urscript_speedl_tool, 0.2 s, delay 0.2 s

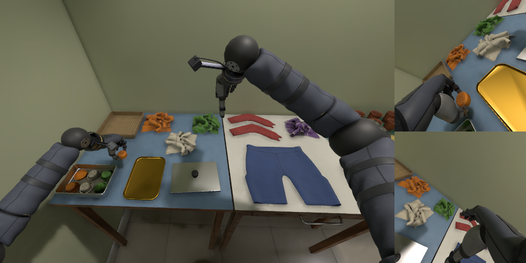R 81 311 472, 0 100 0, 1 0 100, 96, tips 15 -12 123, 21 106 124, 4 106 125, -13 107 122, -28 104 102. L -331 548 440, 0 100 0, -22 0 -98, 17, tips 15 -27 124, 15 -75 125, 6 -44 67, -10 -41 60, -21 -41 55. Base. Head 0 43. Camera 634, 0 68 73, 100 0 0

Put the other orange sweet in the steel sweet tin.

speedl(in_tool([0.000, 0.000, 0.000, 0.00, 0.00, 0.00]), a=5) # right
rq_move(0) # right
set_thumb([0.000, 0.000, 0.000]) # right
set_index([0.000, 0.000, 0.000]) # right
set_middle([0.000, 0.000, 0.000]) # right
set_ring([0.000, 0.000, 0.000]) # right
set_little([0.000, 0.000, 0.000]) # right
speedl(in_tool([-0.103, 0.042, 0.001, -0.02, 0.01, -0.59]), a=5) # left
rq_move(249) # left
set_thumb([0.000, 0.000, 0.000]) # left
set_index([0.003, 0.007, -0.003]) # left
set_middle([0.000, 0.000, 0.000]) # left
set_ring([0.000, 0.000, 0.000]) # left
set_little([0.000, 0.000, 0.000]) # left
set_base([0.000, 0.000, 0.00])
set_head([0.00, 0.00])
